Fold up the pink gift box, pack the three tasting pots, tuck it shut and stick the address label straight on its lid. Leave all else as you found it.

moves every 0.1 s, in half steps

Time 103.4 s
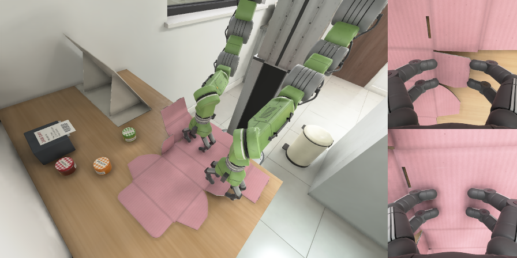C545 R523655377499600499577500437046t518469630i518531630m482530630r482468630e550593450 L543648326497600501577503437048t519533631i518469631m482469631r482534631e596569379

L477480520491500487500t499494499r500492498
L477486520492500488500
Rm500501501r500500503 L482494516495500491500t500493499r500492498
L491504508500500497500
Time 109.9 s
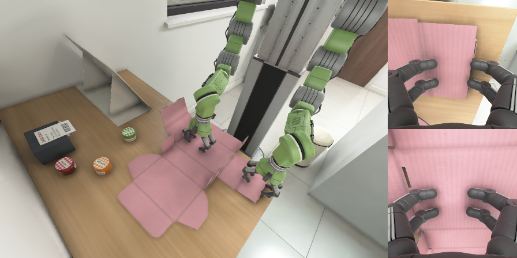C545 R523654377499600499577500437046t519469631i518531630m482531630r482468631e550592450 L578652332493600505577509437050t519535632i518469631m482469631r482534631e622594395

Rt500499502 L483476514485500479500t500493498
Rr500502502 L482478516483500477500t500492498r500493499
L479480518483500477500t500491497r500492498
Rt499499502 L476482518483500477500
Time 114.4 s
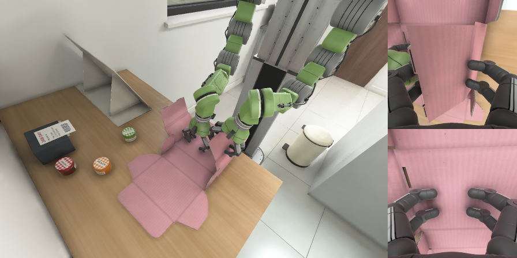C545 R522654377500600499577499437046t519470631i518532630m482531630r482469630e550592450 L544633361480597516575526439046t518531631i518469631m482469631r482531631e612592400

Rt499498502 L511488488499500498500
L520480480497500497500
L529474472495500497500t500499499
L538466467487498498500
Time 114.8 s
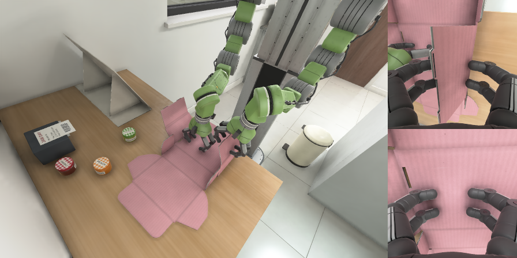C545 R522654377500600499577499436046t518470631i518532630m482531630r482469630e550592450 L548629357481597514575524438046t518532631i518469631m482469631r482531630e613590399

R502530509 L545460464484498500500
R502520509 L550458463483498502500
R505508509t500498502 L550458463480498501500t501500500
R507498508i500507505 L552460469477498501500
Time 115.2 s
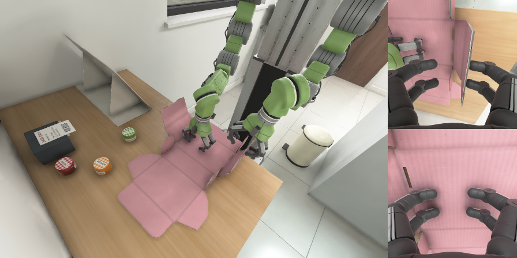C545 R522654377500600499577500437046t518469631i518532631m482531630r482469631e550592450 L557621350480598503576517437046t518531631i518469631m482469631r482531630e618590401

R510490505r500499501 L554464483477498501500
R514488498t500500499i500507503r500499499 L551482520483498502500
R521492490t500501498r500500498 L541504554489498499500t500496500i500503500m500503500r500498501
R516500491i500496496 L533520569493500498500t500494500i500505500m500505500r500495501
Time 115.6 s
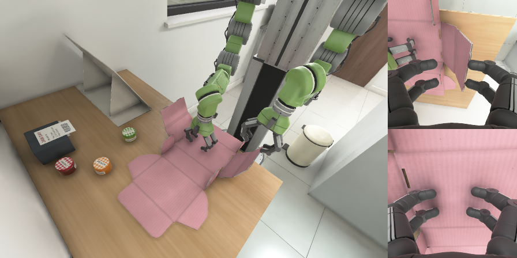C545 R525652376500600500577500437054t518468631i518538636m482531630r482469631e551591449 L568616351479597488577509436045t519530631i518469631m482469631r482531630e627593409

R507512496i500494495 L529524570494500500500t500494500i500505500m500505500r500495500
R502520499i500494496 L527524572494500500500i500505500m500505500r500495500
R500524500 L526524573496500498500t500498500i500505500m500505500r500495500
R500524503 L527524572496500498500i500505500m500505500r500495500
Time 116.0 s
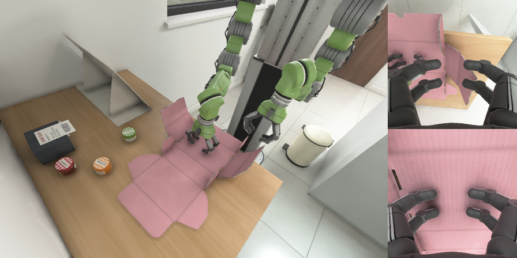C545 R526655375500600499577500437046t518469630i518531630m482531630r482469630e551592449 L574621366479596483577506436033t519524631i518476631m482476631r482525631e637598422

R500528506m500500501r500500501 L526526570494500500500t500498500i500505500m500505500r500495500
R500528506 L524528569494498500500t500497500i500505500m500505500r500495500
Rt501501502i500500502r500500502 L523530564496498498500t500497500i500505500m500505500r500495500
Ri500500503m500500502 L521538558497500497500t500496500i500505500m500505500r500495500
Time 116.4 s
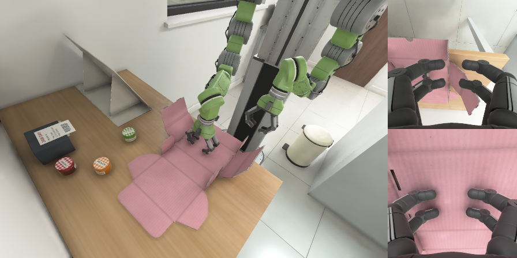C545 R526655375499600499577500437047t518468629i518531629m482531629r482469629e551592448 L580626381480596479577502437024t519521631i518482631m482482631r482519631e650600432

L516550549499500496500t500496500i500505500m500505500r500495500
Rt500501503m500501503r500500503 L507562533503500495500t500496500i500505500m500505500r500495500
Ri500500504 L500570516508500493500t500496500i500505500m500505500r500495500
L496568501508500493500t500496500i500505500m500505500r500495500
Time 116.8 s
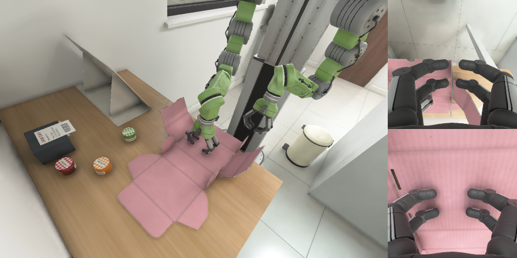C545 R526655375499600499577500437046t519469630i518531630m482530630r482469630e551592448 L583638389483596480577500437013t519516631i518487631m482487631r482513631e658602435

L492558494508500493500t500496500i500505500m500505500r500495500
L493542492t500495500i500505500m500505500r500495500
Ri500501503m500502502 L495528494503500497500t500495500i500505500m500505500r500495500
L497514497t500495500i500504500m500504500r500495500
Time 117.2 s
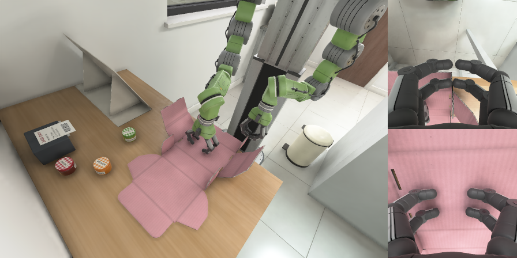C545 R526655375499600499577500437046t519469630i518531630m482530630r482469630e551592448 L582647389486598483577500437003t519511631i518492631m482493631r482508631e657603434

Lt500495500
L497502497t500495499
Rt499501502m500503502 Lt500497497i500505497m500506496r500494496
L495502497t500498498m500506497r500494497
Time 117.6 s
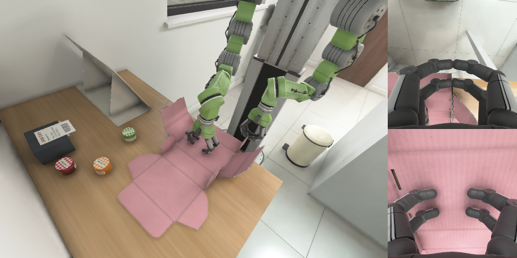C545 R526655375499600499577500437045t518469630i518531630m482530630r482469630e551592448 L582648389486598483577500437000t519507631i518495631m482494631r482506631e656603434

Ri500502504r500499503 L487502488i500505497
L479500479
Rt500500503 L478486474i500504498m500505497r500495497
Rt500499503 L479470476t500498499r500496497
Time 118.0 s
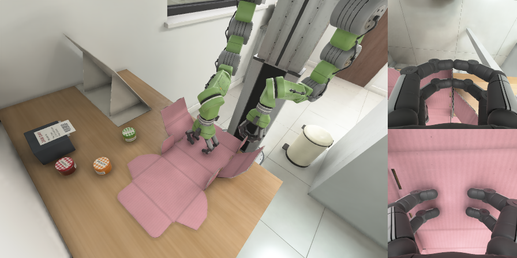C545 R526654375499600499577500436045t518470631i518531630m482531631r482469631e551591448 L579646385487598484578500437000t519507631i518495631m482494631r482506631e652604432

Rt500499502 L474460470500502500500m500504497
R501532507t500498502 L469460464t500499499
Rm500503501 L459462456i500503498
L457470453505500496500r500497498
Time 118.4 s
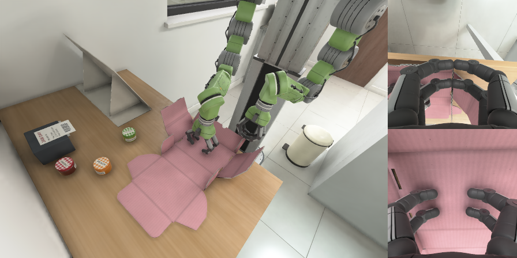C545 R526654375499600499577500436045t518470631i518531631m482531631r482469631e551591448 L573638378486598484577500436000t519508631i518495630m482494631r482505630e644603428

Rt501498502r500498502 L456478448520500483500m500504498
L456484448536500469500m500503498
Rt501497502i500502503m500503501 L459488456540500466500
Rt500497502 L466494463536500469500r500498500
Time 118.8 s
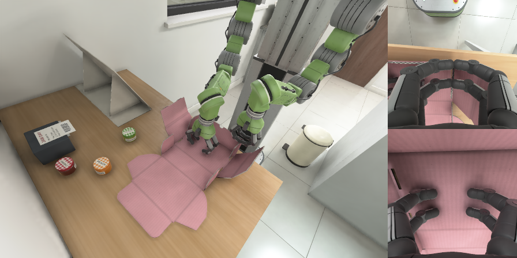C545 R526654375499600499577500436045t519470631i518531630m482531631r482469631e551591448 L566635370506600507577500436000t519508631i518495630m482493630r482505629e623594412

Ri500503503 L473500468535500473500
L475502471533500474500
L477506473530500474500
Rt500497502 L477488473521500482500m500503499r500499500e441426443
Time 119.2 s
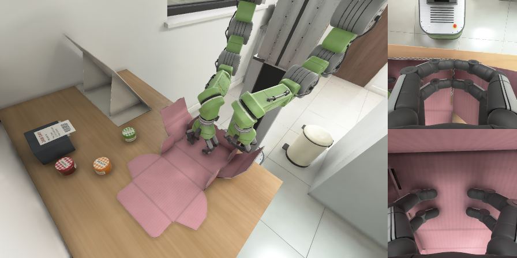C545 R526655375499600499577500436045t519470631i518531630m482531630r482469630e551591448 L561634365524592530577500436000t519508631i518495630m482493630r482506629e606577397

Re502510506 L477466470508500493500t500499499e463430463
Ri500504504 L462458453489500509500m500502498e480454480
Rt500497502e501516504 L446464433474500522500r500498499e485488486
Re501504504 L430468415465500530500e488510489
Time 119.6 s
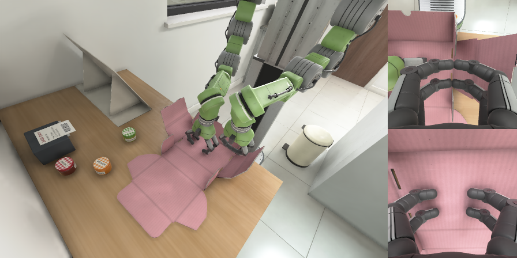C545 R526655375499600499577500436045t519470630i518530630m482531630r482469630e551592448 L552626353516597520577500436000t519508631i518495630m482493630r482506630e600567390

Rt499496502 L426480411461500531500i500502499
L425486412459500532500t500499499
Rm500504502 L425488412459500535500
Ri500505504 L426494411457500536500
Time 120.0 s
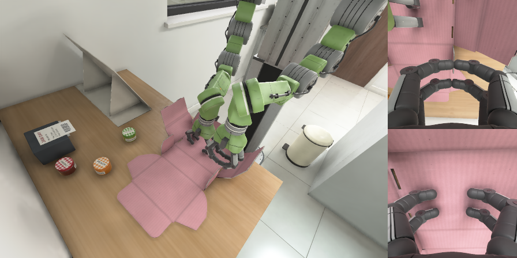C545 R526655375499600499577500436045t518469630i518530630m482531630r482469630e551592448 L538623335496600495577500436000t519508630i518495630m482493630r482506630e597572388

L426500411457500536500
L432530421464500531500
Rt500497503i500505505 L443564433471500525500
L461594452480500517500
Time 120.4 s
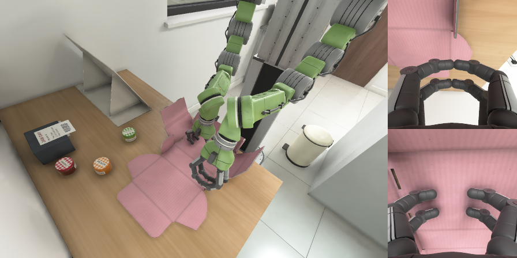C545 R526655375499600499577500436045t518469630i518531630m482531630r482469630e551592448 L522630316475592470577500436000t519508630i518495630m482493630r482506630e596577386

Rt501497503 L477604470486500512500
Ri500506505 L497582497
L516546518495500504500m500503499
L518520521
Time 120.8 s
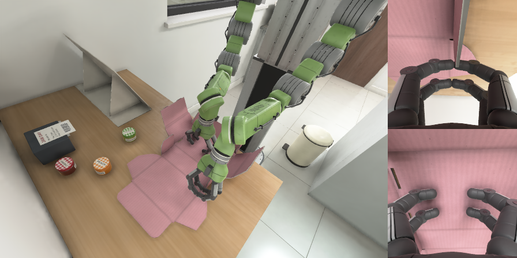C545 R526655375500600499577500437045t519469630i518531630m482531630r482469630e551591448 L522644316471589465577500436000t519508630i518495630m482493630r482506630e597582387

hold
Rt500496503m500503502
hold
Rr500498503
Ri500507505
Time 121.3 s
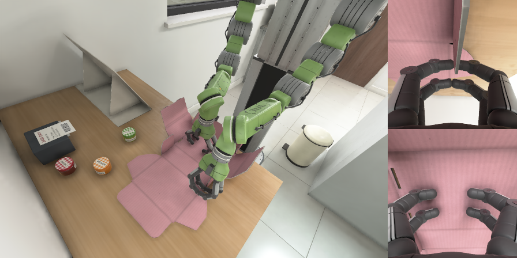C545 R526655375500600499577500437045t519469631i518531630m482531631r482469630e551591448 L523644317471589465577500436000t519508630i518495630m482493630r482506630e599584389

hold
L501502502t500498499
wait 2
Rt499497503
hold
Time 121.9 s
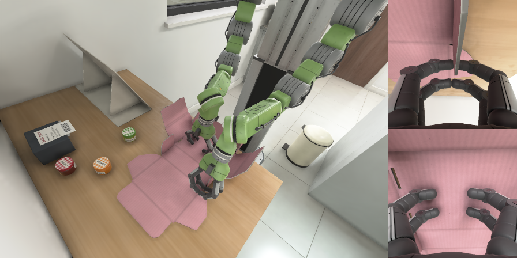C545 R526654375499600499577500437045t519469631i518531630m482531631r482469630e551591448 L523644317471589465577500436000t519508630i518495630m482493630r482506630e599584389

Ri500508505 L501500502
Rt500497502m500502502 L508494509
L517486517
Rr500497503 L522472526503500497500
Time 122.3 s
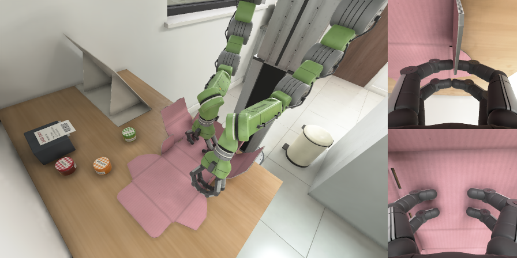C545 R526654375500600499577500437046t518469631i518531630m482532631r482469630e551591448 L525642319471589465577500436000t519508630i518496630m482493630r482506630e601586391

L524466532506500495500t500497498i500505497m500506497r500495497
L531468539512500490500t500489493i500516488m500517488r500484489
L535474544517500486500t500482486i500525478m500526478r500475479
L536484548520500483500t500482485i500526475m500528475r500472476
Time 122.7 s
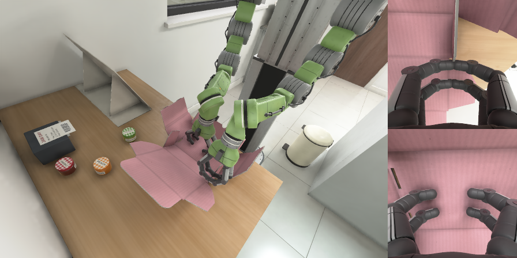C545 R526654375500600499577499437046t518469630i518531630m482531631r482469630e551592448 L531634326476593471577500436000t518506629i518497629m482495629r482505629e604586394

L537494550517500486500i500526476m500528476
L536502548512500490500r500472477
Ri500509505 L536510545508500493500
Rt501498502 L534516540t500482486
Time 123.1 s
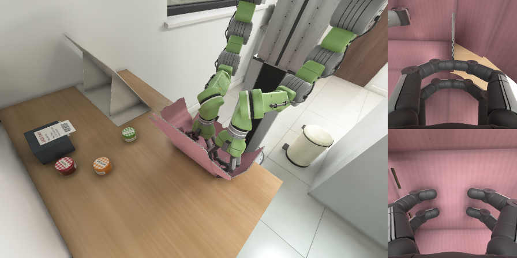C545 R526654375500600499577499437046t518469630i518531630m482531631r482469631e551592448 L538633337482596479577500436000t519506629i518496629m482495630r482505629e607588398

Rm500501502 L530520535
L525522529i500527476m500529475r500472476
L518522521
Rt500498502r500496503 L512524514
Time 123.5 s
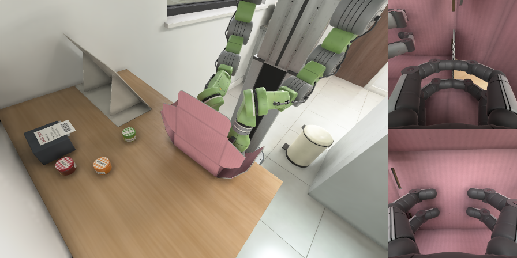C545 R526654375500600498577499437046t519469631i518531630m482532631r482469631e551592448 L543635343482596480577500436000t519506629i518496629m482495630r482505630e613592403

L507526508
L504530505
Rm500501501 L504532505i500527477
Rt499499502
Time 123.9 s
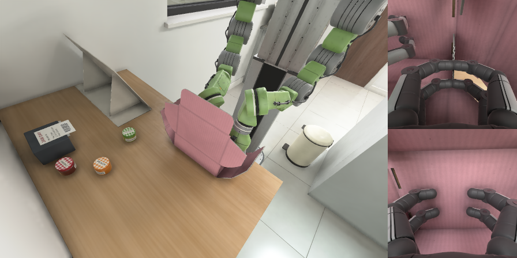C545 R526654375499600498577499437046t519469631i518531630m482531631r482469631e551591448 L545637344482596479577501436000t519506628i518496629m482495630r482505630e614592404

hold
Ri500509505
hold
R502526509m500500501
R501512504r500495502
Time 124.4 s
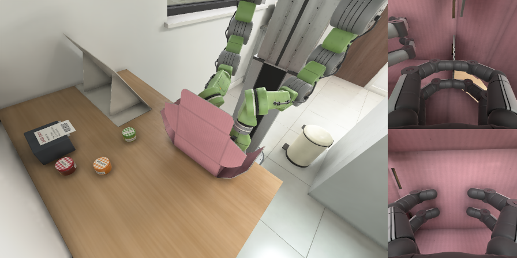C545 R526654375500600499577500437046t518470631i518531631m482532631r482469631e551591448 L545637345483596480577500436000t518506628i518496628m482495630r482505630e614592404

R500496503i500509504
R500480503
R500466500t501500499m500499499r500500499 Lt500482488i500527478
R501462502i500496498r500503499
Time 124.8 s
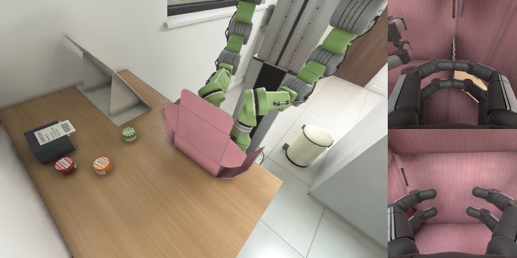C545 R526649376500600499577500437055t518468632i518539635m482531631r482466632e551591448 L545637345483596480577500436000t518506628i518496628m482495630r482505630e614592404

R502464506t500501498i500492496r500504498
R502460509
R502454509t500502499i500495498m500495499r500504499
R501446510t500502500i500495499m500495500r500505500
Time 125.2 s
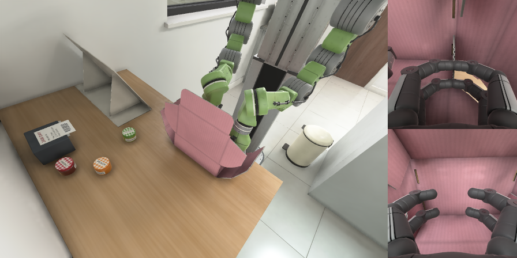C545 R527639378499600499577500437045t518470630i518531631m482529631r482470631e552589449 L545637345483596480577500436000t518506628i518496628m482495630r482505630e614592404

R502444514500500500500t500502500m500495500r500505500
R501446520497500503500t500505500i500495500m500495500r500505500
R499450530494500505500t500506500i500495500m500495500r500505500
R497458539489500509500t500504500i500495500m500495500r500505500
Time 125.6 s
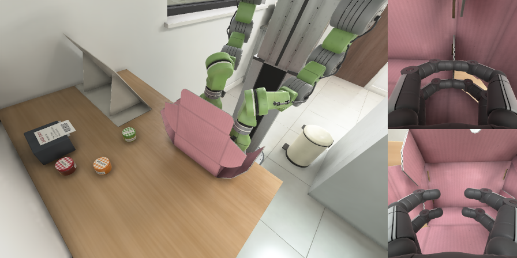C545 R527628383496600495577499437034t518476630i518525631m482523631r482476631e553587454 L545637345483596480577500436000t518506628i518496628m482495630r482505630e614592404

R493470548486500512500t500502500i500495500m500495500r500505500
R489480554485500516500t500502500i500495500m500495500r500505500
R488486557482500518500t500503500i500495500m500495500r500505500
R490490559479500518500t500503500i500495500m500495500r500505500
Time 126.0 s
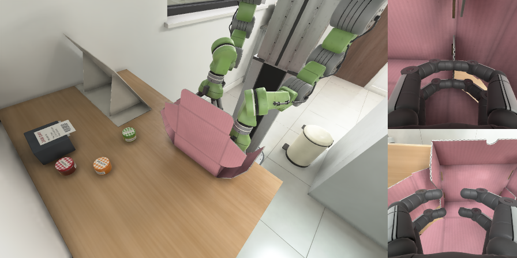C545 R525623395485597481578500437025t518478630i518520630m482517631r482482631e558592470 L545637345483596480577500436000t518506628i518496628m482495630r482505630e614592404

R488498557480500517500t500504500i500495500m500495500r500505500
R486510549482500516500t500504500i500495500m500495500r500505500
R486522536485500513500t500504500i500495500m500495500r500505500
R487530516491502508500t500504500i500495500m500495500r500505500
